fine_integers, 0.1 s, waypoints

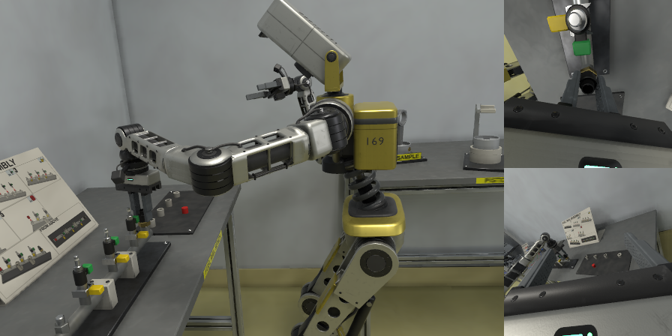R 352 -305 348, 77 63 -7, 58 -74 -34, 110. L 516 301 98, 0 0 -100, 98 -19 0, 25. Base. Camera -28 1153 472, 26 -93 -27, -96 -25 -7
35150,-30504,34810,-18780,-3181,-15411,11000,51637,30086,9825,24146,20023,6,2467,0,0,0

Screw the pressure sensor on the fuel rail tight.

35140,-30506,34815,-18779,-3182,-15412,11000,51594,30061,9804,26450,16861,-3,0,9,2,3
